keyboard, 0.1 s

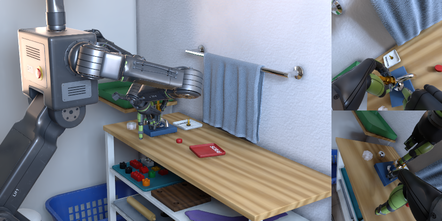R -77 647 1939, 2 100 6, 40 -7 91, 92, tips 15 -7 124, 24 101 125, 6 100 125, -10 40 66, -21 39 60. L -31 577 2037, -1 100 0, -76 0 -65, 19, tips 15 -28 124, 24 -61 125, 7 -63 125, -10 -43 56, -22 -42 51. Base. Camera 681, 0 28 96, 100 0 0

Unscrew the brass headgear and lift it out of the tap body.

R> x2 L> q12 x15
